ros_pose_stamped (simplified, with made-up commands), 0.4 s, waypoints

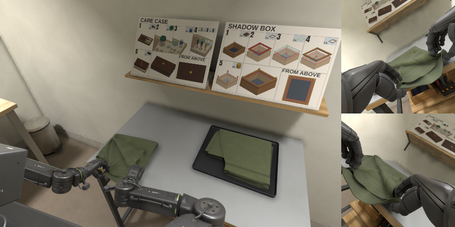R 460 -29 35, 33 22 -92, 93 8 36, 23, tips 12 21 104, 18 57 105, 3 58 105, -11 58 102, -23 60 92. L 443 108 33, 35 -24 -91, -93 0 -36, 21, tips 12 -23 104, 18 -56 105, 3 -56 105, -10 -57 102, -23 -58 92. Base. Camera 17 -374 782, 75 26 -60, 30 -95 -3
right_pose: {position: {x: 0.4603, y: -0.0293, z: 0.0355}, orientation: {x: 0.649, y: 0.733, z: 0.196, w: 0.055}}
right_gripper: {position: 0.0235}
right_thumb: {thumb_x: 0.0125, thumb_y: 0.0214, thumb_z: 0.1044}
right_index: {index_x: 0.0176, index_y: 0.0573, index_z: 0.1051}
right_middle: {middle_x: 0.0034, middle_y: 0.0576, middle_z: 0.1050}
right_ring: {ring_x: -0.0109, ring_y: 0.0581, ring_z: 0.1024}
right_little: {little_x: -0.0229, little_y: 0.0595, little_z: 0.0918}
left_pose: {position: {x: 0.4430, y: 0.1080, z: 0.0334}, orientation: {x: -0.674, y: 0.707, z: -0.211, w: 0.043}}
left_gripper: {position: 0.0208}
left_thumb: {thumb_x: 0.0124, thumb_y: -0.0226, thumb_z: 0.1044}
left_index: {index_x: 0.0176, index_y: -0.0558, index_z: 0.1055}
left_middle: {middle_x: 0.0034, middle_y: -0.0562, middle_z: 0.1050}
left_ring: {ring_x: -0.0103, ring_y: -0.0565, ring_z: 0.1020}
left_little: {little_x: -0.0232, little_y: -0.0581, little_z: 0.0917}
base: {forward: 0.0000, left: 0.0000, turn_left: 0.000}

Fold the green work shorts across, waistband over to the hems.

right_pose: {position: {x: 0.4552, y: -0.0294, z: 0.0360}, orientation: {x: 0.651, y: 0.734, z: 0.190, w: 0.048}}
right_gripper: {position: 0.0367}
right_thumb: {thumb_x: 0.0125, thumb_y: 0.0147, thumb_z: 0.1044}
right_index: {index_x: 0.0176, index_y: 0.0640, index_z: 0.1051}
right_middle: {middle_x: 0.0034, middle_y: 0.0642, middle_z: 0.1050}
right_ring: {ring_x: -0.0109, ring_y: 0.0648, ring_z: 0.1024}
right_little: {little_x: -0.0230, little_y: 0.0663, little_z: 0.0918}
left_pose: {position: {x: 0.4373, y: 0.1075, z: 0.0343}, orientation: {x: -0.676, y: 0.708, z: -0.202, w: 0.034}}
left_gripper: {position: 0.0364}
left_thumb: {thumb_x: 0.0125, thumb_y: -0.0150, thumb_z: 0.1044}
left_index: {index_x: 0.0177, index_y: -0.0638, index_z: 0.1054}
left_middle: {middle_x: 0.0034, middle_y: -0.0634, middle_z: 0.1050}
left_ring: {ring_x: -0.0103, ring_y: -0.0639, ring_z: 0.1020}
left_little: {little_x: -0.0230, little_y: -0.0656, little_z: 0.0918}
base: {forward: 0.0002, left: 0.0000, turn_left: 0.000}
